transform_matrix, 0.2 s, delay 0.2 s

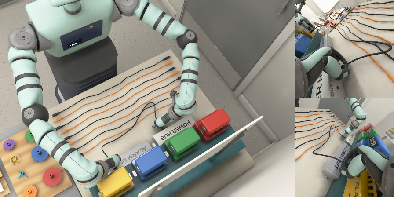R 625 -137 115, -10 0 -99, 2 100 0, 0, tips 15 33 90, 16 45 92, 6 37 53. L 555 136 16, -10 -1 -100, -9 100 0, 0, tips 14 -32 90, 16 -44 92, 6 -37 53. Base. Camera 865 -222 1290, -32 27 -91, 51 86 8
right matrix: -0.995 0.023 -0.100 0.625 0.023 1.000 0.001 -0.137 0.100 -0.001 -0.995 0.115; gripper: 0.000; thumb: 0.015 0.033 0.090; index: 0.016 0.045 0.092; middle: 0.006 0.037 0.053
left matrix: -0.991 -0.089 -0.097 0.555 -0.089 0.996 -0.011 0.136 0.098 -0.002 -0.995 0.016; gripper: 0.000; thumb: 0.014 -0.032 0.090; index: 0.016 -0.044 0.092; middle: 0.006 -0.037 0.053
base: 0.000 0.000 0.000

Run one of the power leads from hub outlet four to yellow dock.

right matrix: -0.997 0.023 -0.067 0.630 0.023 1.000 0.001 -0.137 0.067 -0.001 -0.998 0.117; thumb: 0.018 0.053 0.075; index: 0.021 0.025 0.075
left matrix: -0.994 -0.089 -0.067 0.560 -0.089 0.996 -0.008 0.136 0.067 -0.002 -0.998 0.018; thumb: 0.018 -0.053 0.076; index: 0.021 -0.024 0.075
